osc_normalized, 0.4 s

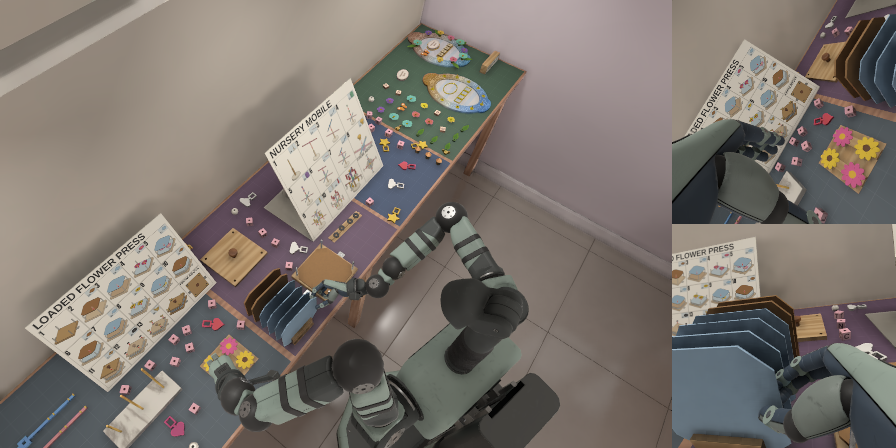R 454 102 103, 0 84 -54, 100 -1 -2, 12, tips 12 27 104, 20 51 105, 6 51 105, -9 34 55. L 373 421 274, 0 0 -100, -100 0 0, 81, tips 13 10 103, 18 -89 104, 3 -90 105, -11 -90 102. Base. Camera 29 432 1407, 40 -36 -84, -62 -78 4

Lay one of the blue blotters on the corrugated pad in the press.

[0.000, 0.000, 0.000, 0.000, 0.000, 0.000, 0.88, -0.001, 0.025, 0.000, 0.000, -0.025, 0.000, 0.000, -0.032, 0.000, 0.000, 0.000, 0.000, 0.000, 0.000, 0.000, 0.000, 0.000, 0.000, -1.00, 0.000, 0.000, 0.000, 0.000, 0.000, 0.000, 0.000, 0.000, 0.000, 0.000, 0.000, 0.000, 0.000, 0.000, 0.000]
